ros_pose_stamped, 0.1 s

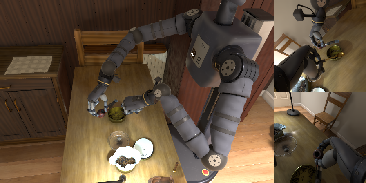R 590 66 78, -17 29 -94, 90 44 -2, 35, tips 14 21 124, 23 70 125, 6 71 125, -10 43 56, -22 42 51. L 450 116 115, 12 -9 -99, -94 31 -15, 0, tips 18 -35 106, 19 -56 108, 6 -37 69, -10 -40 59, -21 -40 53. Camera 550 749 822, -15 -73 -67, -99 15 5
right_pose: {position: {x: 0.5898, y: 0.0660, z: 0.0782}, orientation: {x: -0.521, y: -0.837, z: -0.078, w: 0.149}}
right_gripper: {position: 0.0346}
right_thumb: {thumb_x: 0.0142, thumb_y: 0.0205, thumb_z: 0.1244}
right_index: {index_x: 0.0234, index_y: 0.0696, index_z: 0.1251}
right_middle: {middle_x: 0.0063, middle_y: 0.0707, middle_z: 0.1253}
right_ring: {ring_x: -0.0099, ring_y: 0.0433, ring_z: 0.0555}
right_little: {little_x: -0.0217, little_y: 0.0416, little_z: 0.0506}
left_pose: {position: {x: 0.4505, y: 0.1161, z: 0.1147}, orientation: {x: -0.585, y: 0.808, z: -0.074, w: 0.023}}
left_gripper: {position: 0.0000}
left_thumb: {thumb_x: 0.0180, thumb_y: -0.0349, thumb_z: 0.1064}
left_index: {index_x: 0.0187, index_y: -0.0562, index_z: 0.1085}
left_middle: {middle_x: 0.0057, middle_y: -0.0369, middle_z: 0.0686}
left_ring: {ring_x: -0.0097, ring_y: -0.0399, ring_z: 0.0586}
left_little: {little_x: -0.0214, little_y: -0.0402, little_z: 0.0532}

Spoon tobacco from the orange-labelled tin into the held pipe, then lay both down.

right_pose: {position: {x: 0.6029, y: 0.0826, z: 0.0810}, orientation: {x: -0.483, y: -0.868, z: -0.081, w: 0.085}}
right_gripper: {position: 0.0197}
right_thumb: {thumb_x: 0.0180, thumb_y: 0.0555, thumb_z: 0.1124}
right_index: {index_x: 0.0215, index_y: 0.0512, index_z: 0.1193}
right_middle: {middle_x: 0.0058, middle_y: 0.0544, middle_z: 0.1193}
right_ring: {ring_x: -0.0101, ring_y: 0.0435, ring_z: 0.0553}
right_little: {little_x: -0.0210, little_y: 0.0408, little_z: 0.0511}
left_pose: {position: {x: 0.4202, y: 0.1151, z: 0.0828}, orientation: {x: -0.586, y: 0.802, z: -0.100, w: -0.056}}
left_thumb: {thumb_x: 0.0201, thumb_y: -0.0556, thumb_z: 0.0934}
left_index: {index_x: 0.0226, index_y: -0.0366, index_z: 0.0942}
left_middle: {middle_x: 0.0057, middle_y: -0.0369, middle_z: 0.0687}
left_ring: {ring_x: -0.0099, ring_y: -0.0401, ring_z: 0.0583}
left_little: {little_x: -0.0210, little_y: -0.0402, little_z: 0.0533}
